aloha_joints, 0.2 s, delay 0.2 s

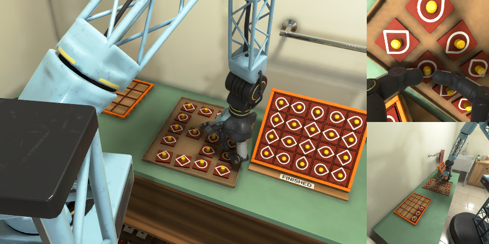R joints 49 43 7 122 -4 14 -69, 473 -351 25, 7 4 -100, 87 49 8, 14, tips 0 -19 158, 30 125 157, 0 17 160, -30 124 157. Torso joints 538. Camera -282 -245 772, 76 4 -64, 9 -100 4
[0.852, 0.754, 0.129, 2.124, -0.065, 0.246, -1.204, 0.09, 0.000, -0.019, 0.158, 0.030, 0.125, 0.157, 0.000, 0.017, 0.160, -0.030, 0.124, 0.157, 0.538]

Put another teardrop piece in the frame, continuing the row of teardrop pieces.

[0.850, 0.765, 0.127, 2.121, -0.067, 0.237, -1.203, 0.01, 0.000, -0.015, 0.157, 0.030, 0.125, 0.156, 0.000, 0.011, 0.160, -0.030, 0.124, 0.157, 0.538]
